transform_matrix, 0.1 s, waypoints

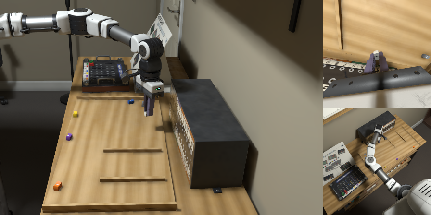R 858 -166 888, 0 0 -100, -51 86 0, 12. Base. Camera 874 -1287 1462, 2 89 -45, 100 0 5
matrix: -0.860 -0.510 0.001 0.858 -0.510 0.860 -0.003 -0.166 0.001 -0.003 -1.000 0.888; gripper: 0.012
base: 0.000 0.000 0.000

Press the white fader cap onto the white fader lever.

matrix: -0.718 -0.696 -0.007 0.832 -0.696 0.718 0.001 -0.121 0.004 0.005 -1.000 0.904; gripper: 0.000
